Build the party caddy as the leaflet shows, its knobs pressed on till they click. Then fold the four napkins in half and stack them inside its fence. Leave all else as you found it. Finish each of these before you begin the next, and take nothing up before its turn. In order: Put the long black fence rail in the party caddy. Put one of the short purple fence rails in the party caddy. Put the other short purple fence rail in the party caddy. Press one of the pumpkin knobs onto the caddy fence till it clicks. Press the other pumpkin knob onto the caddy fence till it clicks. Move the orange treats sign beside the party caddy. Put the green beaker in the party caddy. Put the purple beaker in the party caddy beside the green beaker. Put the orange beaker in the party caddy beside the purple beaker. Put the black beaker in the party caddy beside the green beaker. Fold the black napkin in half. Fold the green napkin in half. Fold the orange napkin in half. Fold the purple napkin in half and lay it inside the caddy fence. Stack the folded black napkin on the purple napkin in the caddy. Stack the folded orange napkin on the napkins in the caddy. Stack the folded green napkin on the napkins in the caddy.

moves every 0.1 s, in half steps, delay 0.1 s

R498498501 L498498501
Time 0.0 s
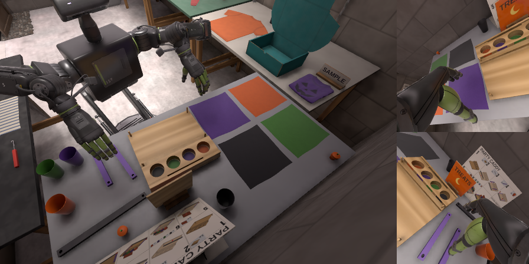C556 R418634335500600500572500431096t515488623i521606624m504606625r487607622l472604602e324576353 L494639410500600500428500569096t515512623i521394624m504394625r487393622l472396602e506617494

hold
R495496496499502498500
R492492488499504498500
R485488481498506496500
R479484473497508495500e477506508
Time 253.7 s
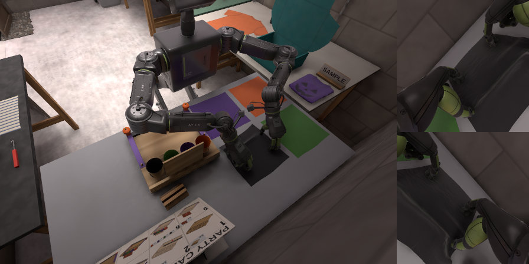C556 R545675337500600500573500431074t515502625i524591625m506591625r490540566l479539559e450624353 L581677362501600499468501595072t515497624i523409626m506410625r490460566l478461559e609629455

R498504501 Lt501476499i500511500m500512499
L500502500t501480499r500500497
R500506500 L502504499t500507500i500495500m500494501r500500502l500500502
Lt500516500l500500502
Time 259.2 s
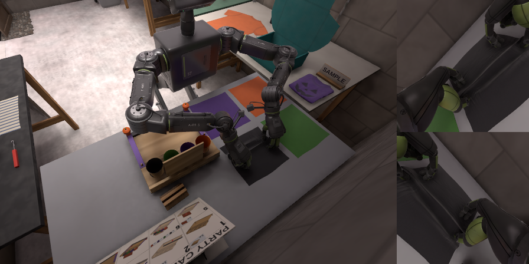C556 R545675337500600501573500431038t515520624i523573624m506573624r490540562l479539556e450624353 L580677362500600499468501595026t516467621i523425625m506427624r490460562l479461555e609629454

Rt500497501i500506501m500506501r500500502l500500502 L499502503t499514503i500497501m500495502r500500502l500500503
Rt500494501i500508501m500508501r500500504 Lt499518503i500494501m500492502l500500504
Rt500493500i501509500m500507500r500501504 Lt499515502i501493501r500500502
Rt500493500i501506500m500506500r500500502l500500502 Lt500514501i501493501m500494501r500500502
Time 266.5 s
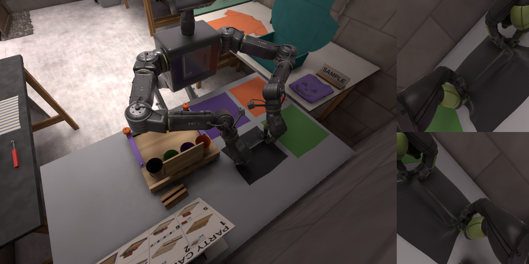C556 R545672337500600500573500431000t516544622i523557625m506556624r490543556l478542551e449623354 L580673362500600499468501595000t518463623i523444623m508453626r490457556l478459551e609627455

R500476500 L499476503
R501476502 L498478501
R498480501 L498480501
R498484501 L498484501
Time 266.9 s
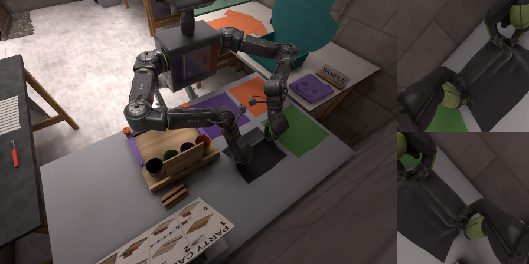C556 R545667337500600500573500431000t517544622i524557624m506556624r490543556l478542551e449621354 L580669362500600499468501595000t518463623i523444624m508453626r490457556l478459551e609625455

R498488501 L500488500
R498492501 L500492500
hold
R501496502
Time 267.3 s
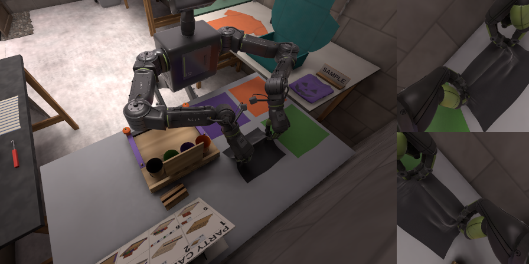C556 R545665337500600500573500431000t517544622i524557624m506556624r490543556l478542551e449620354 L580667362500600500468501595000t518463623i523444624m508453626r490457556l478459551e608624454

hold
hold
R498498501
L499496503
R498494501 L498492501
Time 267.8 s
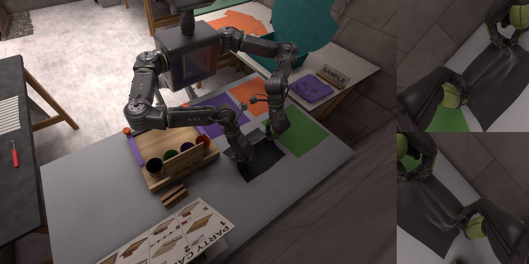C556 R545665337500600500573500431000t517544622i524557624m506556624r490543556l478542551e450620354 L580666362500600500468501595000t518463623i523444624m508453626r490457556l478459551e608624454

R500488500 L500486500
R501478497 L502478499
R502472499 L503470496
R503464496 L503464494
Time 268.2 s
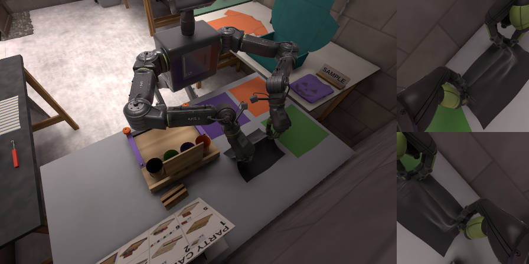C556 R545663337500600500573500431000t517544622i524557624m506556624r490543556l478542551e450619354 L581664362501600499468501595000t518463623i523444624m508453626r490457556l478459551e608623454

R504456495 L505460493
R506454495e511474503 L507454492e493472495
R507456492 L507454492
R508456489 L510454488
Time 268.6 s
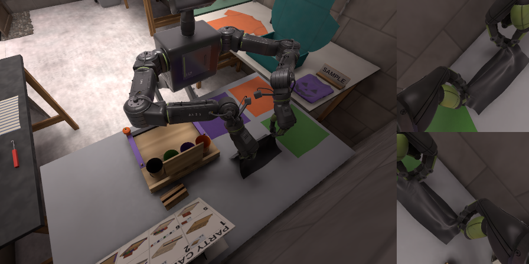C556 R546655336500600500573500431000t517544622i524557624m506556624r490543556l478542551e451615354 L582656360500600500468501595000t518463623i523444624m508453626r490457556l478459551e607619453

R509456486 L511458486
R510460484 L513462482
R511464486 L513466482
R509468486 L510470484
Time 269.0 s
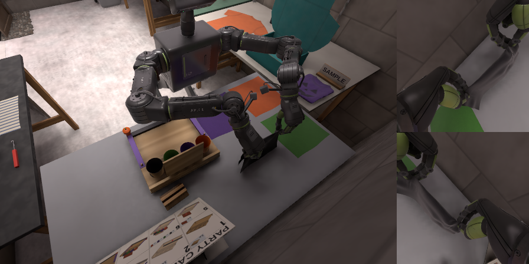C556 R548646333500600501573500432000t517544622i524557624m506556624r490543556l478542551e455611355 L585647357500600500468500595000t518463623i523444624m508453626r490457556l478459551e605615450

R507476492 L508478489
R505484493 L505484493
R503490496 L503490496
R500494500
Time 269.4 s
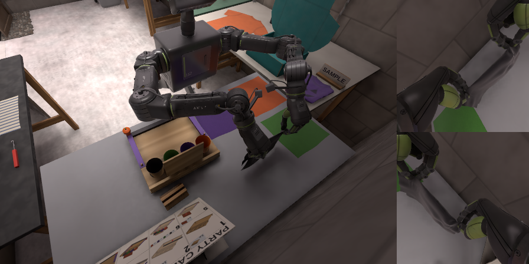C556 R550641330500600501573500432000t517544622i524557624m506556624r490543556l478542551e457609356 L587643354500600500468500595000t518463623i523444624m508453626r490457556l478459551e604613448

hold
hold
hold
hold
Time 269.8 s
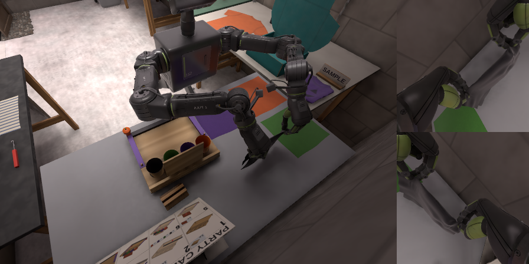C556 R550640330500600501573500432000t517544622i524557624m506556624r490543556l478542551e458609356 L587642353501600500468501595000t518463623i523444624m508453626r490457556l478459551e603613448

hold
hold
hold
hold
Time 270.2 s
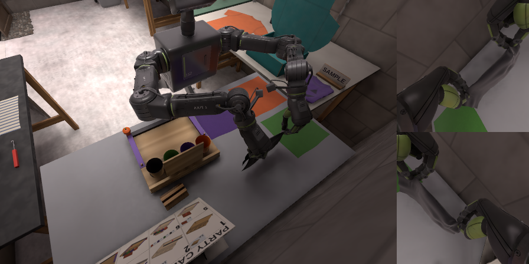C556 R550640330500600501573500432000t517544622i524557624m506556624r490543556l478542551e458609356 L587642353501600500468501595000t518462623i523444624m508453626r490457556l478459551e603613448

hold
hold
hold
hold
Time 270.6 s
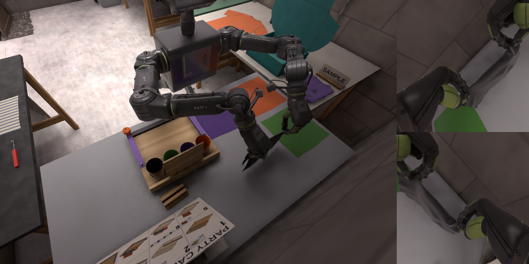C556 R550640330500600501573500432000t517544622i524557624m506556624r490543556l478542551e458609356 L587642353501600500468501595000t518462623i523444624m508453626r490457556l478459551e603613448

hold
R499502503 L498500501
R497506504 L497504504
R495512507497500499500 L495512507
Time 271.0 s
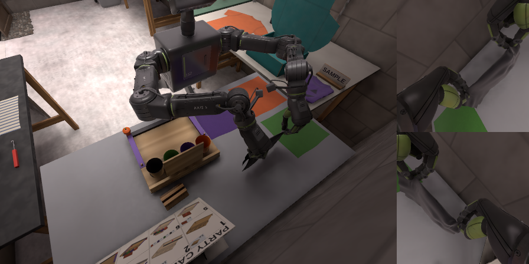C556 R550641330500600501573500432000t517544622i524557624m506556624r490543556l478542551e458609356 L587642353501600500468501595000t518462623i523444624m508453626r490457556l478459551e603613448

R494518510 L494518510497500499500
R490524516496502497500 L492524515
R488526520496502497500 L489526522496502497500
R483526524496500497500e478506496 L486526525494502497500
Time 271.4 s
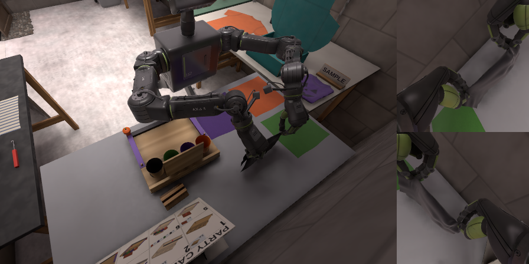C556 R549645332501600498572498431000t517544622i524557624m506556624r490543556l478542551e455611355 L586647355501600498468502595000t518462623i523444624m508453626r490457556l478459551e605615450

R483524527494500497500 L484526526494500497500
R482524530494500497500 L483526529494500497500
R482526530495500496500 L483524529494500497500
R482526530495500496500 L483526529495500496500
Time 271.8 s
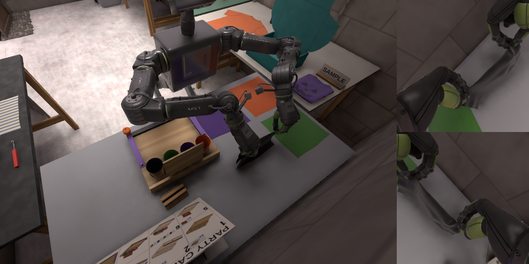C556 R546651337503600494572494431000t517544622i524557624m506556624r490543556l478542551e450613355 L583652360504600494469507595000t518462623i523444624m508453626r490457556l478459551e608618455

R482524530494500497500 L483524529496500497500
R481524528494500497500 L483524529495502498500e509506522
R483524529494500497500e484508499 L483526529494502497500e511510521
R482524530494502497500 L483524529495500496500e509514518
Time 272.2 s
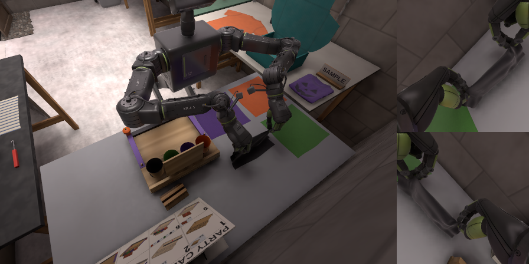C556 R542657343507599490572488431000t517544622i524557624m506556624r490543556l478542551e445616354 L580658366506599490470512595000t518462623i523444624m508453626r490457556l478459551e611621460

R483520529494500497500 L483522529494500497500
R483528527496500497500 L485526528494500497500
R484522526495500496500 L484522526494500497500
R484520526494500497500 L485520523495500496500
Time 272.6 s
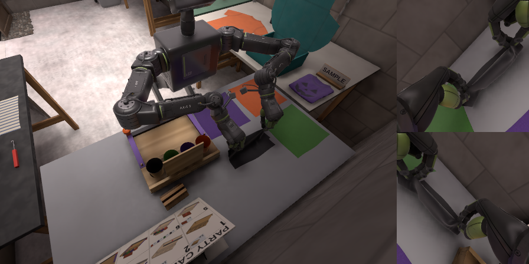C556 R539662348509599485571483431000t517544622i524557624m506556624r490543556l478542551e442618354 L576664372509598485470517594000t518462623i523444624m508453626r490457556l478459551e613624464

R485518523495500498500 L487520523496500497500
R486518521496502497500 L489518522496500497500
R488516520496502497500 L488516520496502497500
R488514520495500498500 L488516520496502497500
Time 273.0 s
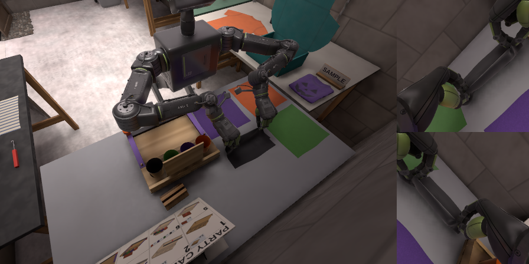C556 R536667353511598482570479432000t517544622i524557624m506556624r490543556l478542551e440621354 L574668377511598482471521593000t518462623i523444624m508453626r490457556l478459551e613628466

R486514521 L488516520496500497500
R487514523496500497500 L487514523496500497500
R489512522 L486512521
R489510522e500502500 L486510521499500498500
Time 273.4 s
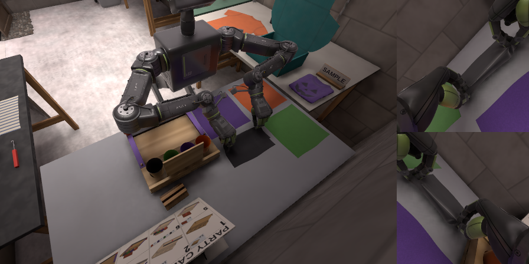C556 R533670357513597478569476432000t517544622i524557624m506556624r490543556l478542551e439624354 L571672381513597479472524593000t518462623i523444624m508453626r490457556l478459551e614630468

R488508520e498500501 L488508520e503500505
R487506518e501502502 L490506519
R489506517 L490504516
R493502513 L493504513
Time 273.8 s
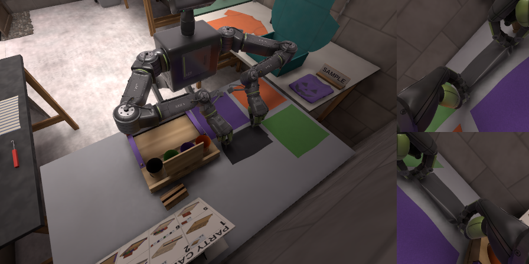C556 R531673361513597478569475432000t517544622i524557624m506556624r490543556l478542551e439625354 L569674385513597478472525593000t518462623i523444624m508453626r490457556l478459551e614631469

R497498506 L497500506
R497500504 L497500504
hold
hold
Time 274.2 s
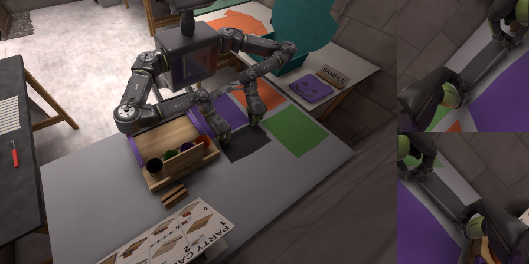C556 R530673362513597478569475432000t517544622i524557624m506556624r490543556l478542551e439625354 L568675386513597478472525593000t518462623i523444624m508453626r490457556l478459551e614632470

hold
R500498500499500498500t500504498i499496499m500498499l500500501 Lt498491497m498505496l500500501
R500496500t499496501i499501500m500503500r500498503 Lt498498499i500496501m499497498r500501502l500500503
Rt499488502i500507501m500508501r500499505l501499504 Lt497507501i501492502m499486500r500502507l501502507
Rt499485503i500509501m500510502r500498506l501498505 Lt497511501i501491501m500483500r500502505l500501505
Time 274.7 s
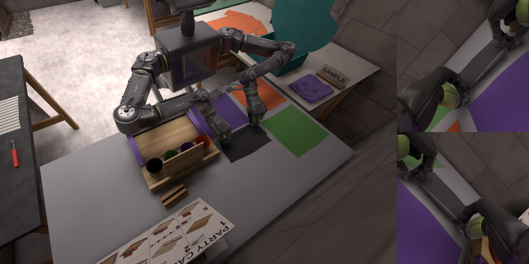C556 R530673362514597478569475432000t516542622i523557624m506557624r490542558l478542552e438625354 L568675386513597478472524593000t518461623i523442624m507451625r490458557l478459553e614632469

Rt499488502 Lt497511502i501494501m499485501r500501503l500501503
Rr500500502 Lr500500502l500500502
Rr500500502l500500502 Lt500501500m500498500
Rr500500502 Lr500500502
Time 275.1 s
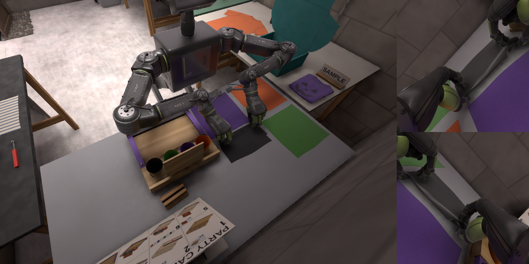C556 R530673362514597478569475432021t515529624i523566625m506565625r490541563l479540556e438625354 L568675386513597478472524593023t514473625i524435625m506434625r490459563l478460558e614632469

Rr500500502l500500502 L498496501r500500502l500500501
Rr500500502 Lr500500502
Lr500500502
R499496503r500499501l500499501 Ll501501501
hold
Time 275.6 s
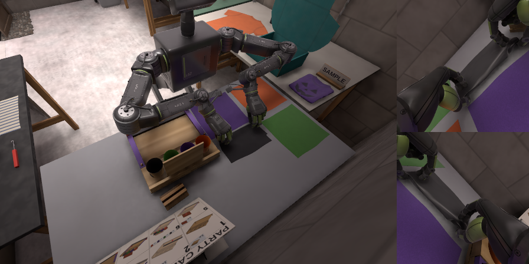C556 R530673362514597478569475432022t515528625i523566625m506566626r490541566l478540559e438625354 L568675386513597478472524593022t515471624i524434625m507435625r490459566l478460559e614632469

L499496503
R498496501501500502500 L499494503
R498492501504500503500 L500492500504500503500
R500488500507500505500 L500490500507500505500
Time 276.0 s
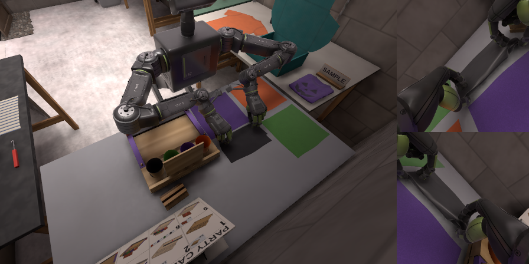C556 R530673362513597478569476432022t515528625i523566625m506566626r490540566l478539559e439625354 L568674386513597479472524593022t515471624i524434625m507435625r490460566l479461560e614632469

R500486500510500506500 L498486501510500506500
R500484500514500509500t500488500i500511500m500511500 L498482501514500509500t500512500i500488500m500488500
R497482499516500510500t500486500i500514500m500514500 L500480500516500510500t500514500i500486500m500486500
R498480501516500510500 L498480501514500511500t500512500e499476494
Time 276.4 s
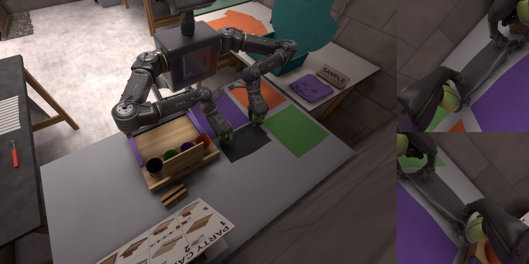C556 R530670363507599487570486430033t515523625i523571626m506571626r490540566l478539559e439622354 L568672387507599488471514595033t515477624i524429626m507429625r490460566l479461560e614629469

R500480500514500509500 L498480501514500509500
R500484500511500508500 L498484501513500507500
R498490501510500506500 L498490501510500506500
R498492501 L499492503
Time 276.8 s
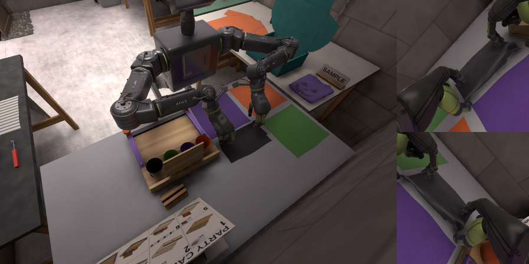C556 R530667363501600497571497430050t515515625i523580626m506579626r490540566l478539559e439619354 L567669387501600497470503595050t515485624i524421626m507421625r490460566l479461560e614625467

hold
L499496503500500500500
L498498501
hold
hold
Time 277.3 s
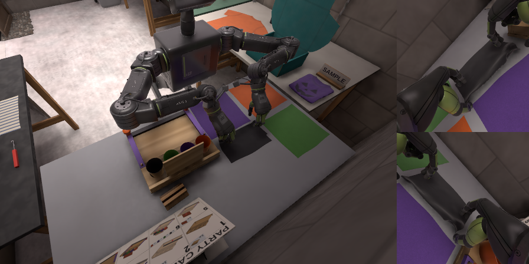C556 R529666363500600498571499430050t515515625i523580626m506580626r490540566l478539559e439618354 L567668387500600499470501596050t515485624i524421626m507421625r490460566l479461560e614624467

Rt500495500i500505500m500505500 L500500500t500505500i500495500m500495500
R500502500503500501500t500490500i500510500m500510500 L500502500t500510500i500490500m500490500
R499506498 L498504501503500501500
R496506497504500503500 L498506501504500503500t500506500
R495508496504500503500 L498508501504500503500
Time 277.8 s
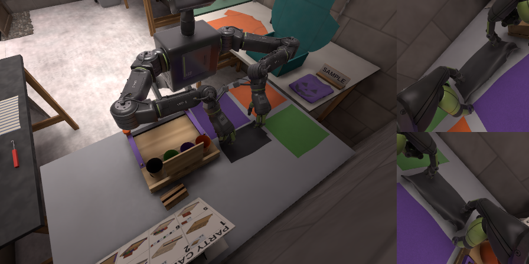C556 R530667363500600500571500430066t515507625i523588626m506588626r490540566l478539559e439619354 L567669387500600500470500595066t515493624i524412626m507412625r490460566l479461560e614625467

R498508496504500503500 L498510501505500502500
R498510496504500503500 L496512502505500502500
R497512499505500502500 L498512501504500503500
R497512499 L498512501
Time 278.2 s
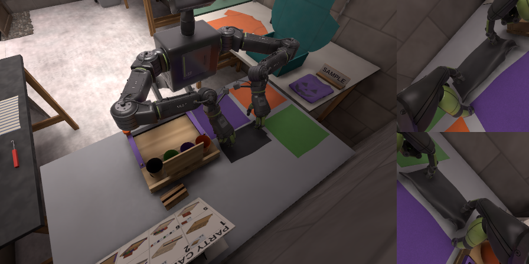C556 R529669362498600503571503430069t515505625i523589626m506589626r490540566l478539559e439620354 L567671387498600503470496595070t515496624i524411626m507411625r490460566l479461560e613626466

R497512499 L498510501
R498512501 L498510501500500500500
R498510501 L498512501
R501508502 L498510501
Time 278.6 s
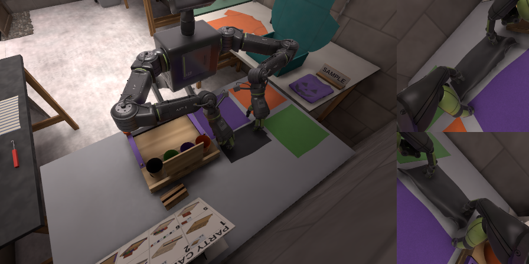C556 R529673362497600504571505430069t515505625i523589626m506589626r490540566l478539559e439622354 L567674387497600504470495595070t515496624i524411626m507411625r490460566l479461560e613627466

R500504500
hold
R498498501
hold
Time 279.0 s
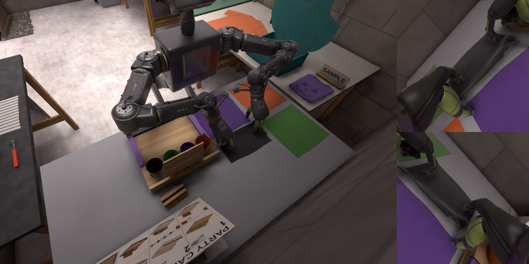C556 R529674361497600504571505430069t515505625i523589626m506589626r490540566l478539559e439622354 L567676387497600504470495595070t515496624i524411626m507411625r490460566l479461560e613628466

hold
R499498503 L499500503
R499500503
L498500501
R498500501 L500500500
R498500501
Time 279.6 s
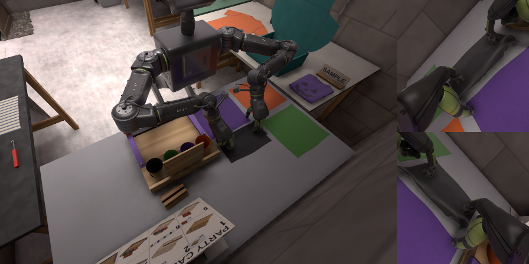C556 R529674362497600504571505430069t515505625i523589626m506589626r490540566l478539559e439623354 L567676387497600504470495595070t515496624i524411626m507411625r490460566l479461560e613628466

L499500503
R499500503 L497502504
R497500506 L497502506
R496500509 L495502507
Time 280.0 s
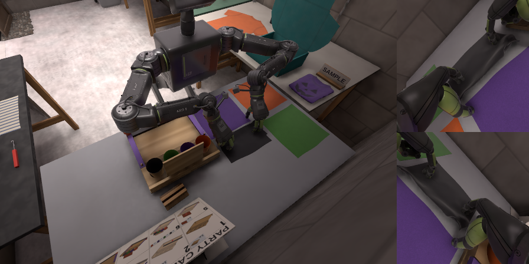C556 R529675362498600504571505430069t515505625i523589626m506589626r490540566l478539559e439623354 L567676387497600504470495595070t515496624i524411626m507411625r490460566l479461560e613628466

R494500510 L494500510
R493500508 L494500510
R493500508m500499500 L494500510
R495500507 L494500510m500502501
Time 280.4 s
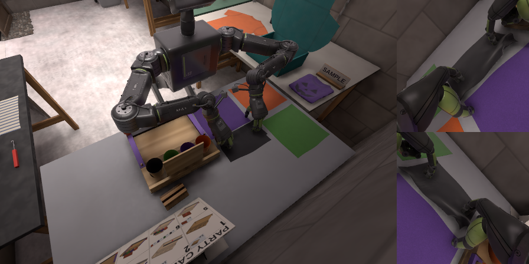C556 R528675363498600504571505430070t515505625i523589626m506590625r490540566l478539559e438623354 L566676388497600504470496595070t515496624i524411626m507409625r490460566l479461560e613629466

R495498507m500498500 L495500507
R496498509 L495500507
R496500509 L494500510m499503500
R495500507 L496500509
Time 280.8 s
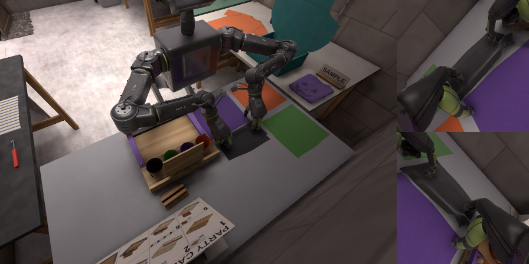C556 R527675365498600504571505430070t515504624i523589626m506590625r490540566l478539559e438623354 L565676390497600504470496595071t515496624i524411626m506409626r490460566l479461560e614629467

Lm500503500
Lm500503500
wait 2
R499498503 L497500504
R497500508 L497500506
